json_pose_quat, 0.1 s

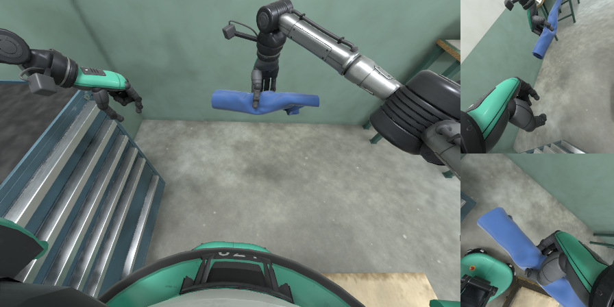R 551 -47 154, -57 1 -82, 82 -2 -57, 24, tips 20 18 125, 21 61 127, 4 54 126, -13 53 121, -28 51 109. L 444 304 194, -1 0 -100, -70 72 0, 20, tips 15 -22 124, 16 -72 125, 6 -43 74, -10 -41 66, -21 -39 60. Base. Head 4 52. Camera 110 5 526, 55 4 -83, 6 -100 -1
{"right": {"position": [0.551, -0.047, 0.154], "rotation": [0.212, -0.683, -0.666, 0.209], "gripper": 0.024, "thumb": [0.020, 0.018, 0.125], "index": [0.021, 0.061, 0.127], "middle": [0.004, 0.054, 0.126], "ring": [-0.013, 0.053, 0.121], "little": [-0.028, 0.051, 0.109]}, "left": {"position": [0.444, 0.304, 0.194], "rotation": [0.005, 0.375, -0.927, 0.000], "gripper": 0.020, "thumb": [0.015, -0.022, 0.124], "index": [0.016, -0.072, 0.125], "middle": [0.006, -0.043, 0.074], "ring": [-0.010, -0.041, 0.066], "little": [-0.021, -0.039, 0.060]}, "base": [0.000, 0.000, 0.000], "head": [0.064, 0.903]}

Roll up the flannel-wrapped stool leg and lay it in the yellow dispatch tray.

{"right": {"position": [0.552, -0.047, 0.154], "gripper": 0.009, "thumb": [0.016, 0.041, 0.120], "index": [0.020, 0.046, 0.122], "middle": [0.004, 0.047, 0.123], "ring": [-0.012, 0.052, 0.121], "little": [-0.027, 0.050, 0.109]}, "left": {"position": [0.444, 0.304, 0.193], "index": [0.015, -0.071, 0.125], "middle": [0.006, -0.044, 0.074], "little": [-0.021, -0.039, 0.059]}, "base": [0.002, 0.000, 0.000]}
